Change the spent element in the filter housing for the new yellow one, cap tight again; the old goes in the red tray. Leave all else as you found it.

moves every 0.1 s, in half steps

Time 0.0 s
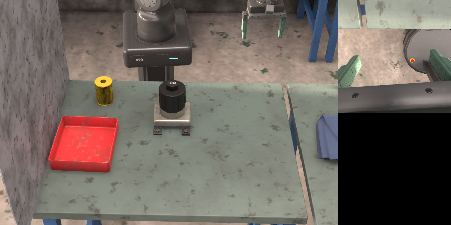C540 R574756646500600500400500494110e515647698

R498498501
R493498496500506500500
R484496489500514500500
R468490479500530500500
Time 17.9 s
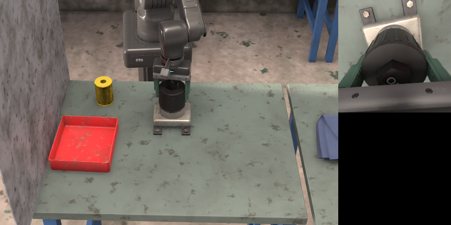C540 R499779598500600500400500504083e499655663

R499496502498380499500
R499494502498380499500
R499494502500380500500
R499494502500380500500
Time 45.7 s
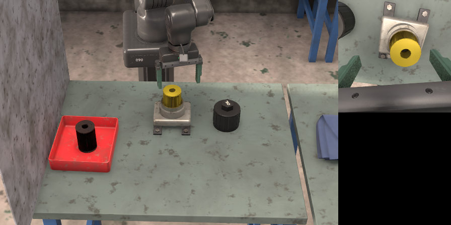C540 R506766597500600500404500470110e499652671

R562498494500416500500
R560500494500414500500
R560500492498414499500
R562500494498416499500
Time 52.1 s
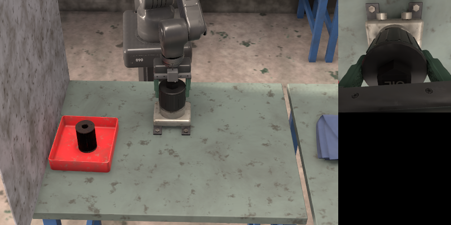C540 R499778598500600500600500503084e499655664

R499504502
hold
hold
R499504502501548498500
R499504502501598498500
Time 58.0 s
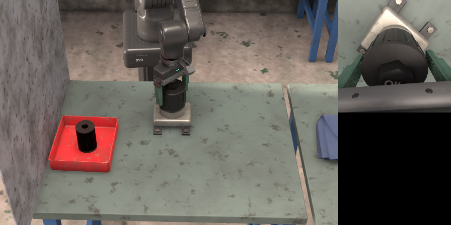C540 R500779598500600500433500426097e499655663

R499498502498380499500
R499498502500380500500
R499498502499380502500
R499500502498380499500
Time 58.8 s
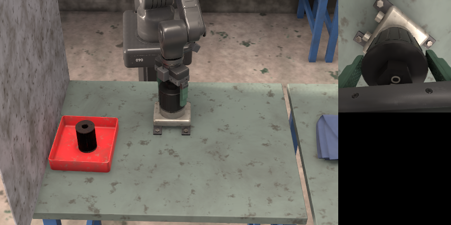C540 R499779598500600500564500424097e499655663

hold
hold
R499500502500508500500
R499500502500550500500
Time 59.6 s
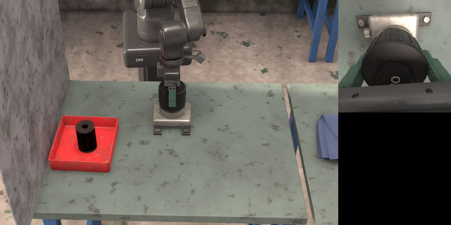C540 R499779598500600500490500401083e499655663

R499500502500620500500
R499500502500620500500
R499500502500620500500
R499500502500620500500
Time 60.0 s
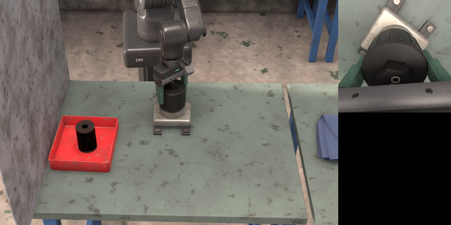C540 R499779598500600500416500446083e499655664

R499500502500620500500
R499500502500620500500
R499500502500620500500
R499500502500620500500
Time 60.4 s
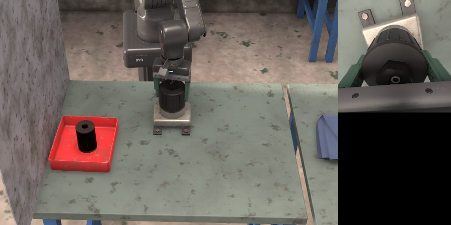C540 R500779598500600500405500532083e499655663

R499500502500620500500
R499500502501620498500
R499500502501620498500
R499500502501620498500
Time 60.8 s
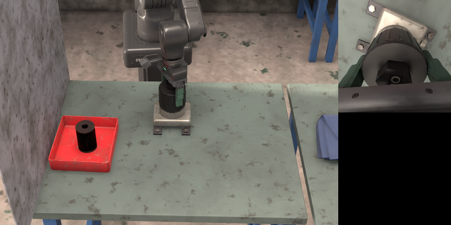C540 R500779598500600500466500594083e499655663

R499500502501620498500
R499500502501620498500
R499500502501620498500
R499500502501620498500
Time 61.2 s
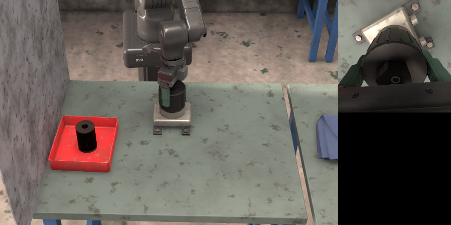C540 R500780598500600500552500586083e499655663

R499500502500612500500
R499500502498570499500
hold
R499498502498504499500
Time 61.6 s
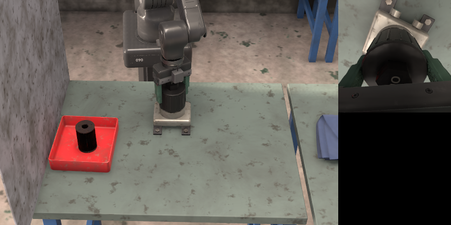C540 R500780598500600500588500547083e499655663

hold
hold
R499498502498500499514
hold
hold
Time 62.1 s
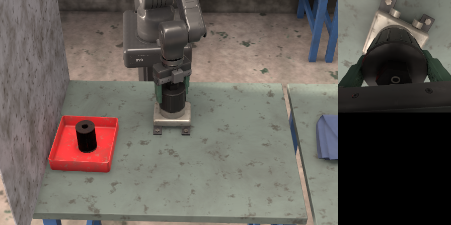C540 R499780598500600500588500547087e499655663

hold
R499500502500492500500
R499500502500450500500
R499498502500406500500
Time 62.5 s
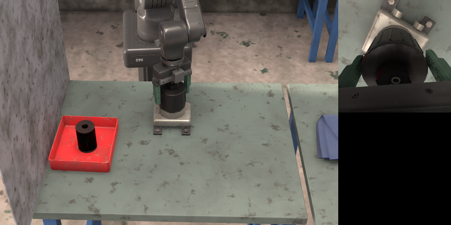C540 R500780598500600500580500560097e499655663

R499498502500384500500
R499498502500380500500
R499500502500380500500
R499498502500380500500
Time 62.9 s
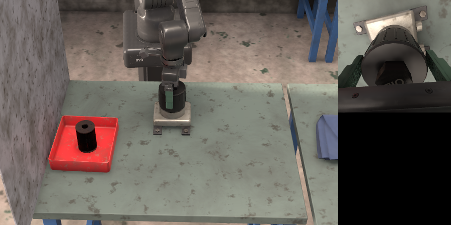C540 R500780598500600500505500600097e499655663

R499498502500380500500
R499498502500380500500
R499500502500380500500
R499500502500380500500
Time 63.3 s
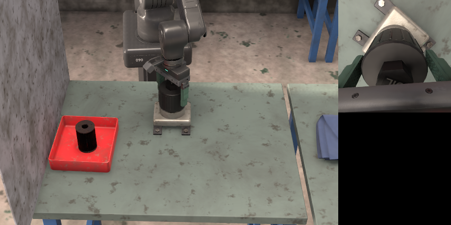C540 R500780598500600500425500566097e499655663

R499498502500380500500
R499498502500380500500
R498498501500380500500
R498498501500380500500
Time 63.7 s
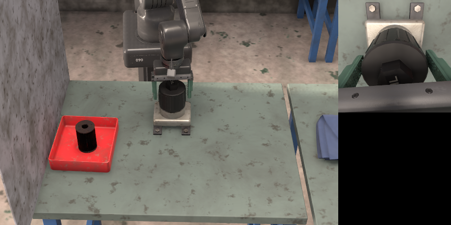C540 R499780598500600500401500483097e499655663

R499498502500380500500
R501500502500380500500
R499500502500380500500
R499498502500382500500
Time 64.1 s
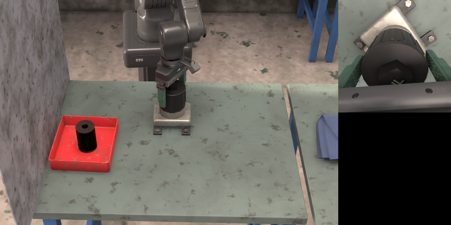C540 R499780598500600500452500412097e499655663

R499498502498382499500
R499498502498380499500
R499498502500380500500
R499498502500388500476
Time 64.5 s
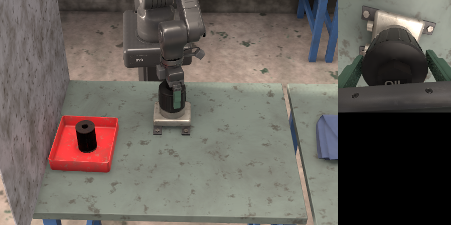C540 R499780598500600500537500407097e499655663

R499500502500430500500
R499498502498474499500
R499498502
hold
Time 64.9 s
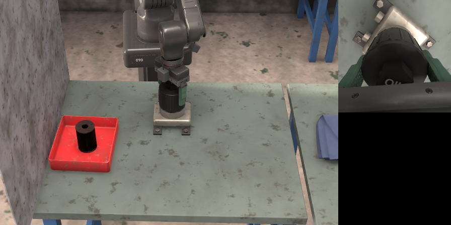C540 R500780598500600500565500424083e499655663

hold
R499498502500508500500
R499498502500550500500
R499500502500596500500
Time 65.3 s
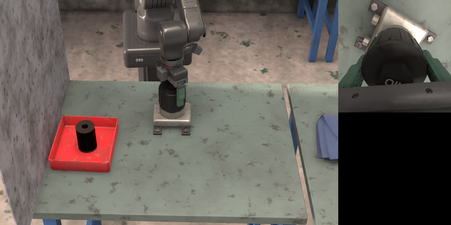C540 R499780598500600500543500410083e499655663

R499500502500616500500
R499500502500618500500
R499500502500620500500
R499500502500620500500
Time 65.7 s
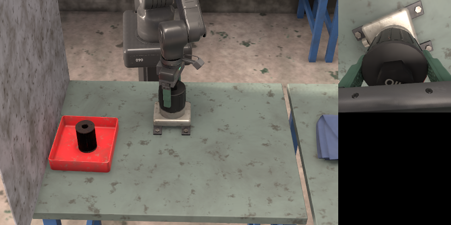C540 R499780598500600500457500410083e499655663

R499500502500620500500
R499500502500620500500
R499500502501620498500
R499500502501620498500
